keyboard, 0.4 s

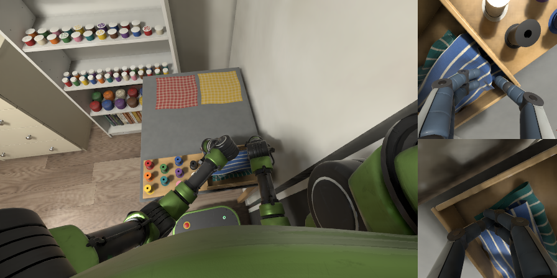R 214 877 340, 6 100 1, -21 2 -98, 0, tips 0 4 141, 12 2 144, -12 0 143. L 9 852 317, 0 100 0, -77 0 64, 25, tips 0 22 145, 12 -21 146, -12 -21 146. Base. Camera 907, 0 90 44, 100 0 0

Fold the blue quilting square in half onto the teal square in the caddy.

L> r34 z8 thumb 0 2 0 index 0 -2 0 middle 0 -2 0
